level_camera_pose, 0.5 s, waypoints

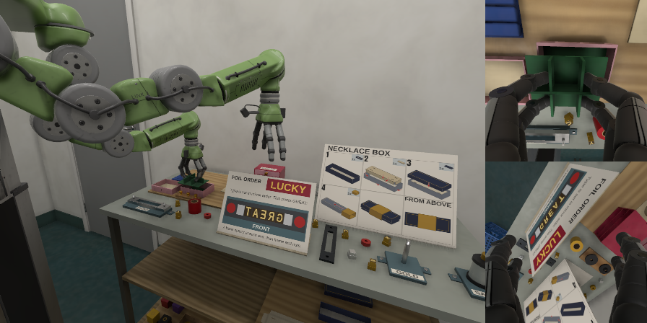R 82 176 723, 0 100 0, -29 0 96, 126, tips 18 -74 147, 18 74 147, -18 74 147, -18 -74 147. L -223 369 998, 0 100 0, 91 0 -41, 39, tips 18 27 146, 18 -28 146, -18 -28 146, -18 27 146. Base. Camera 456, 0 28 96, 100 -1 0
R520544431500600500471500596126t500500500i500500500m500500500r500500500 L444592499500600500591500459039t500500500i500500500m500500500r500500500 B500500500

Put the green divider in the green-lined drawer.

L448595500489599495590508458024t500493498i500512497m500511497r500488497
